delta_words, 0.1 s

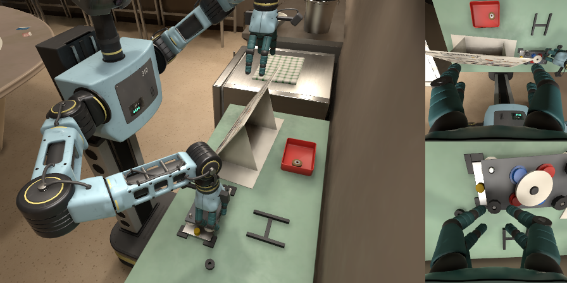R -27 651 413, 7 100 -2, 41 -1 91, 32, tips 19 -24 131, 19 25 131, -19 25 131, -19 -25 131. L 120 328 703, 0 100 0, -37 0 -93, 112, tips 19 66 131, 19 -66 131, -19 -66 131, -19 66 131. Base. Camera 729, -3 67 75, 100 5 0

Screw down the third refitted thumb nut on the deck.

R right 4 down 10 away 1 tipnear 1 ccw 17 tipright 1 open 1i500501500m500500500r500499500 L right 0
